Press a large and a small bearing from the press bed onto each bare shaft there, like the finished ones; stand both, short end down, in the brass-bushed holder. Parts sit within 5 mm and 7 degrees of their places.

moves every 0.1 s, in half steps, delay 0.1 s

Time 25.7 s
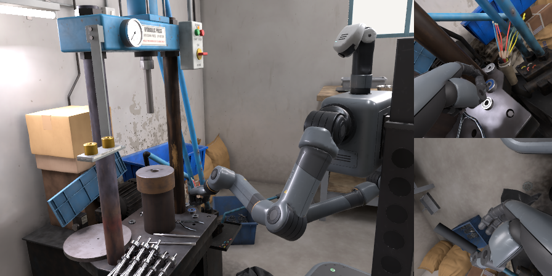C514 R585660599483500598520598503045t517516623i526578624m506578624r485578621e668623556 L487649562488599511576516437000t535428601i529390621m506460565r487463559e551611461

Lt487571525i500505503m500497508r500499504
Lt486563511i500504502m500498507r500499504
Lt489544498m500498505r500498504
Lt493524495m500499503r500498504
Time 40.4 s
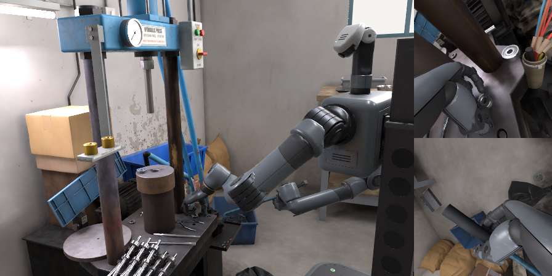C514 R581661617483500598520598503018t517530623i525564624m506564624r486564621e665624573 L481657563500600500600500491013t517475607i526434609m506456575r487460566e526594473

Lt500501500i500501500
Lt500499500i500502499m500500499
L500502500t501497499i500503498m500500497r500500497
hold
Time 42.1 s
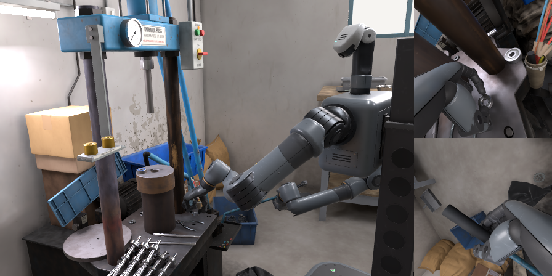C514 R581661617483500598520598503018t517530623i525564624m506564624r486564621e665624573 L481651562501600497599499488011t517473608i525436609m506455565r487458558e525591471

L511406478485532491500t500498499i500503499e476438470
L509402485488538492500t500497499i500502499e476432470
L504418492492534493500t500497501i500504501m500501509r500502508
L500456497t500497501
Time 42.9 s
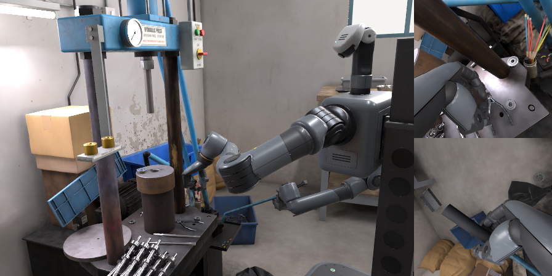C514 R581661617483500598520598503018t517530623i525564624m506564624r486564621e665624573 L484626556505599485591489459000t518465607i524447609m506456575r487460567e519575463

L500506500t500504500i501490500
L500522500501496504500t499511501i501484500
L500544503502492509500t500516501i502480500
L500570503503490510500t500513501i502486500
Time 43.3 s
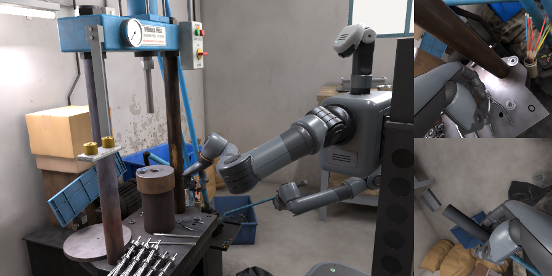C514 R581661617483500598520598503018t517530623i525564624m506564624r486564621e665624573 L484630556503599485592492461007t517470608i525438609m506456575r487460567e520578464

L498582504503488513500
L500584503503488513500t500503499
L500570503503492510500
L501546502503496507500
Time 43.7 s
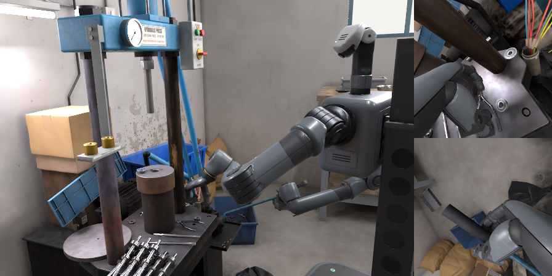C514 R581661617483500598520598503018t517530623i525564624m506564624r486564621e665624573 L483647557496599487595500469022t517480608i526427609m506456575r487460567e524588467

L500524500e502506503
L500510500
L498502501500498500500
hold
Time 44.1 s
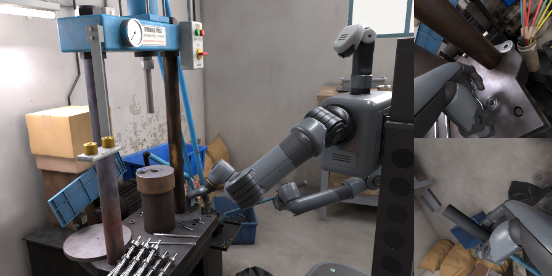C514 R581661617483500598520598503018t517530623i525564624m506564624r486564621e665624573 L483652557493599488595503470022t517480607i526427609m506456575r487460567e525589467

L500498500500500500500
hold
hold
L500508500
L498518501
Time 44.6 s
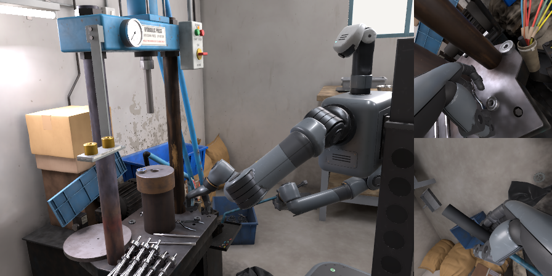C514 R581661617483500598520598503018t517530623i525564624m506564624r486564621e665624573 L483652558493599488595503470022t517480607i526427609m506456575r487460567e525589467

L498524501
L499524498
L500520500
L500510500
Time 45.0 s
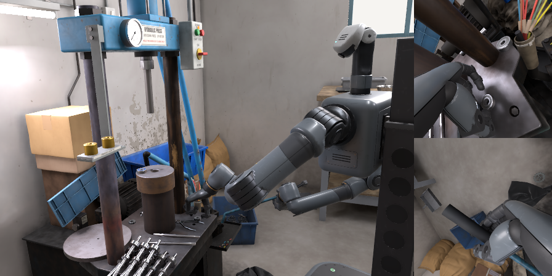C514 R581661617483500598520598503018t517530623i525564624m506564624r486564621e665624573 L483657557493599487596503471022t517480607i526427609m506456575r487460567e526591468

L500504500
hold
L502504499
Lt500498500i500502500
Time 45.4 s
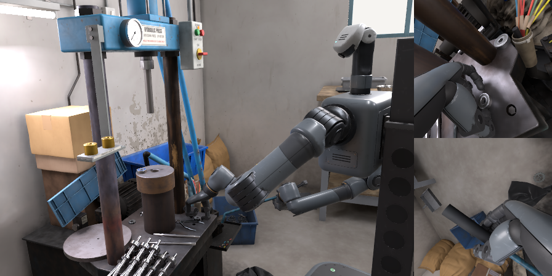C514 R581661617483500598520598503018t517530623i525564624m506564624r486564621e665624573 L483658558493599488596503470022t517480607i526427609m506456575r487460567e526591468

L500502500t500495500i500505500
hold
Li500505500
Li500505500
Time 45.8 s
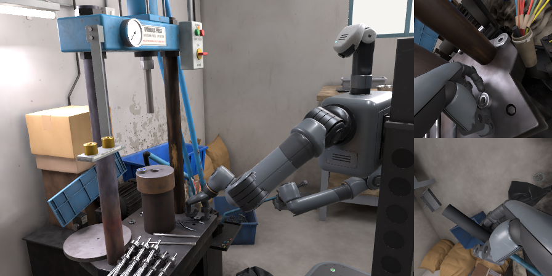C514 R581661617483500598520598503018t517530623i525564624m506564624r486564621e665624573 L483658558493599488596503471016t517476607i526431609m506456575r487460567e526591468

Lt500499500
Lt500498500i500504500
Lt500501500i500501500
L500502500t500498499i500502499m500500498r500500498
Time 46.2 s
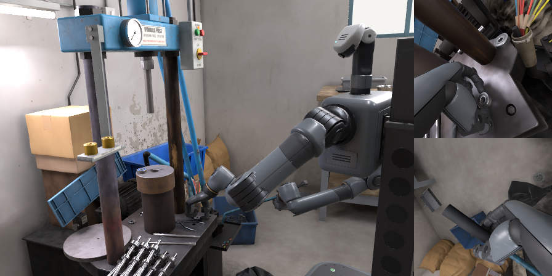C514 R581661617483500598520598503018t517530623i525564624m506564624r486564621e665624573 L483658558493599488596503471013t517475608i526435609m506456575r487460567e526591468

Lt501496498i500504498m500500497r500500497
hold
L500502500t501495499i500505499m500500497r500500497
Lt500496499m500500497r500500497
Lm500500497
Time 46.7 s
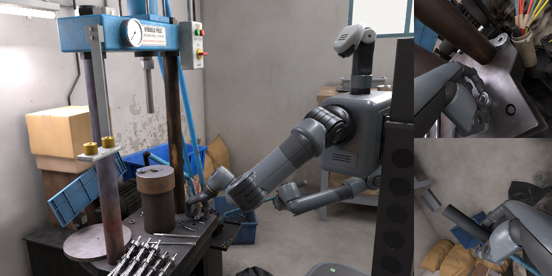C514 R581661617483500598520598503018t517530623i525564624m506564624r486564621e665624573 L483658558493599488596503471011t518474607i526435608m506456571r487460563e526591468

L500504500m500500497r500500497
hold
Lm500500497r500500497
hold
Lm500500497r500499498
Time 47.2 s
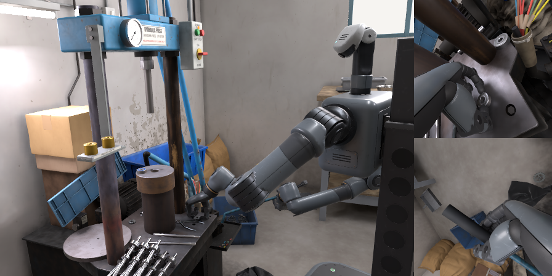C514 R581661617483500598520598503018t517530623i525564624m506564624r486564621e665624573 L483658558493599488596503471011t517473607i526435609m506456566r487460558e526591468

L500500500
L500498500
L500496500i499506498m500499498r500499499
L502482499
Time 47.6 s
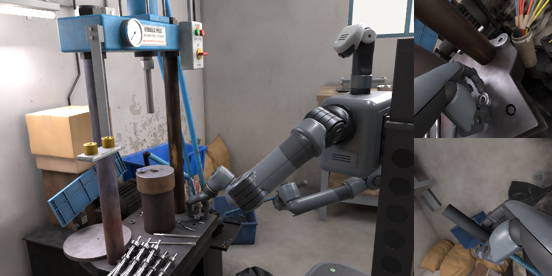C514 R581661617483500598520598503018t517530623i525564624m506564624r486564621e665624573 L483658558493599488596503471011t517473607i526435609m506456564r487459557e526591468

L502464499500502500500
L506444498500508500500
L509424498500512500500t501495498i499507497r500499500
L509410493500514500500
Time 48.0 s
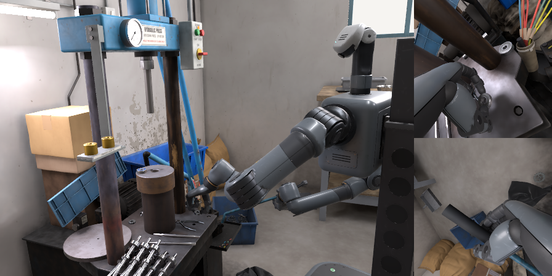C514 R581661617483500598520598503018t517530623i525564624m506564624r486564621e665624573 L484646557493599488594503466011t517473608i526435609m506455563r487458557e524587465

L508402491499516498500e483444470
L502400490500516497500e483438473
L497398490500514497500e486438473
L495398491500514497500e490440478
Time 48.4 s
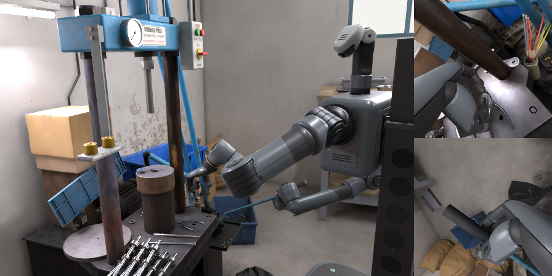C514 R581661617483500598520598503018t517530623i525564624m506564624r486564621e665624573 L485625555492599489589502455011t517473608i526436609m506455563r486457557e521574458

L495400494500514497500e492440481
L492400496500516497500
L486406496500516497500
L469422487500516500500
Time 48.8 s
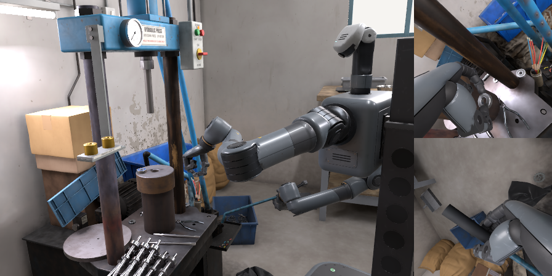C514 R581661617483500598520598503018t517530623i525564624m506564624r486564621e665624573 L484606554493599490584501446011t517473608i526436609m506455563r486457557e520564455

L448436477500516503500
L431454468500516503500
L418468461498516504500
L411478459500516503500
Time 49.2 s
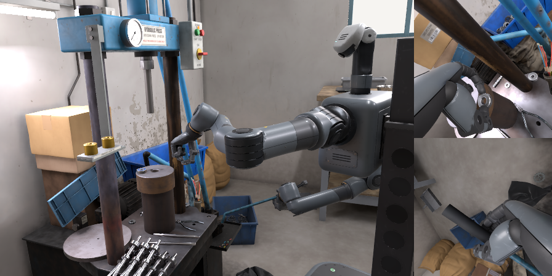C514 R581661617483500598520598503018t517530623i525564624m506564624r486564621e665624573 L470593547490599491576502435011t517473608i526436609m506455563r486457557e522552449

L410484462498514501500
L417494467500512500500
L428506473501510502500
L450512479501506502500
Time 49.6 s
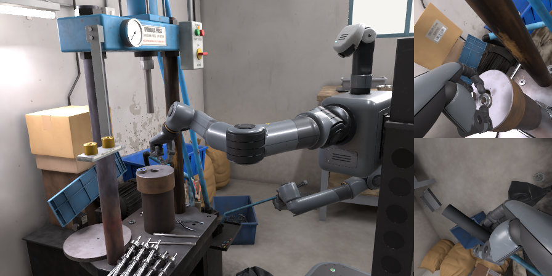C514 R581661617482500598520598503018t517530623i525564624m506564624r486564621e665624573 L454591540489599492570502428011t517473608i526436609m506455563r486457557e522551449

L473512488500504500500
L489506496
hold
hold
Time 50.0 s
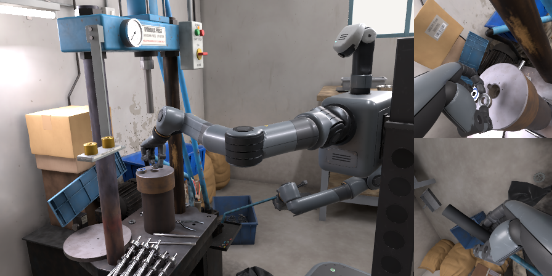C514 R581661617483500598520598503018t517530623i525564624m506564624r486564621e665624573 L448593538489599492568502426011t517473608i526436609m506455563r486457557e521553450

hold
L504508499
L506516498
L503522498
L503522498t502495498
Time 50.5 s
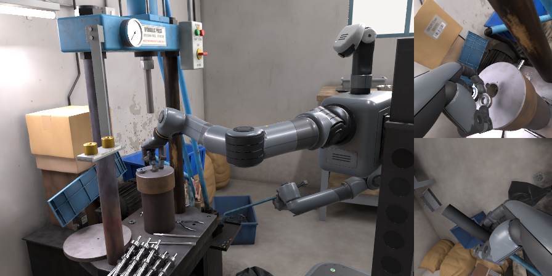C514 R581661617483500598520598503018t517530623i525564624m506564624r486564621e665624573 L449594538489599492568502426011t517473608i526436609m506455563r486457557e522553450

L503518500
L503510500t502496499i500505498
Lt500499499i500502499
L500504500500500500500t499500500i500499500
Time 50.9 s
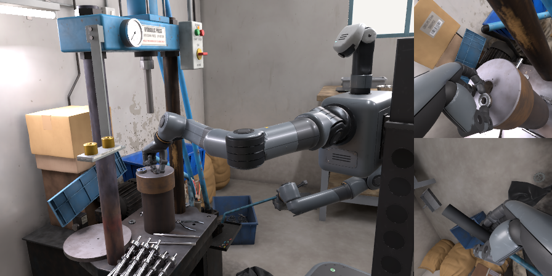C514 R581661617483500598520598503018t517530623i525564624m506564624r486564621e665624573 L449598538488599492568502426011t517473608i526436609m506455563r486457557e522554449

Lt499502500
Lt500503500i500498500
Lt500504501i500497500
Lt501505500i501494500m500500502r500501501
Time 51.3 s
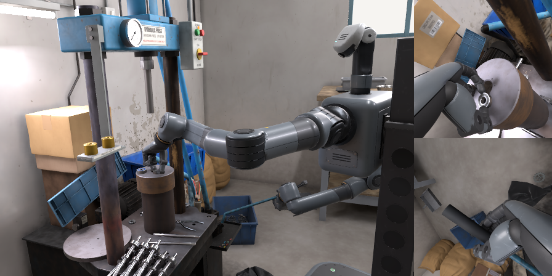C514 R581661617483500598520598503018t517530623i525564624m506564624r486564621e665624573 L449598538489599492568502426014t516475608i526434609m506455563r486457557e522554449

Lt500503500m500500506r500501505
Li500497500m500502507r500503507
Lm500501508r500502507
Lr500501505
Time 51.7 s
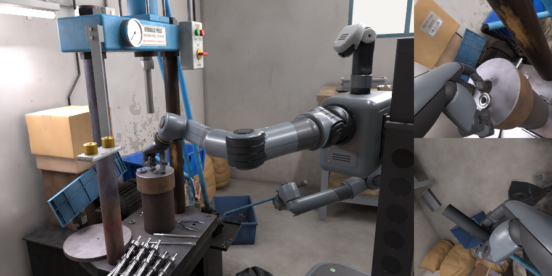C514 R581661617483500598520598503018t517530623i525564624m506564624r486564621e665624573 L449598538488599492568502426020t517479608i526428609m506456568r487459561e522554449

Lt501500500m500499504r500500503
hold
Lm500500502r500500501
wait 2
L500492500
